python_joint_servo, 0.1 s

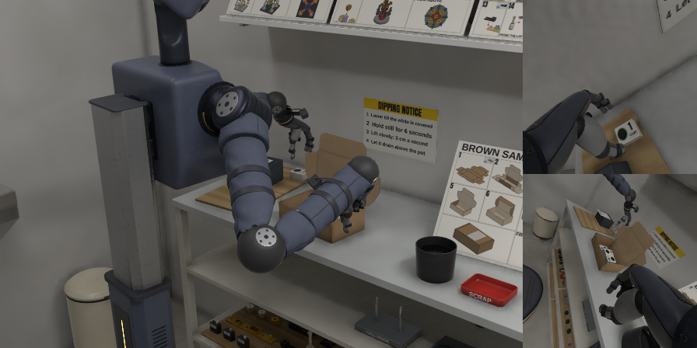R joints -41 42 40 134 90 -73 -49, 291 -320 162, 9 11 -99, 57 81 14, 12, tips 16 28 125, 15 66 125, 7 44 74, -10 40 66, -21 39 60. L joints 57 38 -64 74 38 -60 49, 683 275 104, 0 0 -100, -98 -17 0, 69, tips 14 -5 124, 24 -89 125, 6 -89 125, -10 -40 66, -22 -40 59. Torso joints 840. Base. Camera -806 -1396 878, 58 73 -36, 77 -63 -4
right.servo_j([-0.723, 0.732, 0.699, 2.339, 1.563, -1.282, -0.847])
right.gripper.move(0.012)
right.move_thumb(0.016, 0.028, 0.125)
right.move_index(0.015, 0.066, 0.125)
right.move_middle(0.007, 0.044, 0.074)
right.move_ring(-0.010, 0.040, 0.066)
right.move_little(-0.021, 0.039, 0.060)
left.servo_j([1.000, 0.667, -1.117, 1.299, 0.655, -1.053, 0.852])
left.gripper.move(0.069)
left.move_thumb(0.014, -0.005, 0.124)
left.move_index(0.024, -0.089, 0.125)
left.move_middle(0.006, -0.089, 0.125)
left.move_ring(-0.010, -0.040, 0.066)
left.move_little(-0.022, -0.040, 0.059)
torso.move(0.840)
base.move(0.000, 0.000, 0.000)

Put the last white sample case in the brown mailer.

right.gripper.move(0.013)
right.move_thumb(0.015, 0.028, 0.125)
left.servo_j([0.989, 0.662, -1.118, 1.287, 0.648, -1.038, 0.853])
left.gripper.move(0.068)
left.move_thumb(0.015, -0.007, 0.124)
left.move_index(0.024, -0.087, 0.125)
left.move_middle(0.006, -0.087, 0.125)
